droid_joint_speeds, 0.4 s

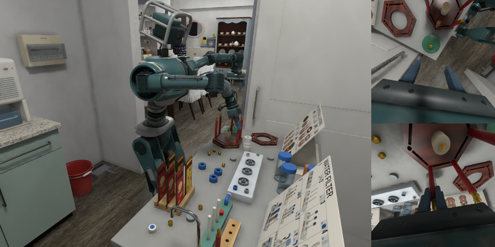R joints 94 -9 -111 85 71 -73 104, 445 111 953, 40 -2 -92, 6 100 0, 13. L joints 131 76 -119 120 -77 95 -38, 359 341 1113, 0 0 -100, -98 -18 0, 60. Torso joints 464. Base. Camera 592 -1092 1436, -35 86 -37, 93 38 1

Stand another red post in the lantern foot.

[0.00, 0.00, 0.00, 0.00, 0.00, 0.00, 0.00, 0.73, 0.00, 0.00, 0.00, 0.00, 0.00, 0.00, 0.00, 0.45, 0.000, 0.000, 0.000, 0.000]
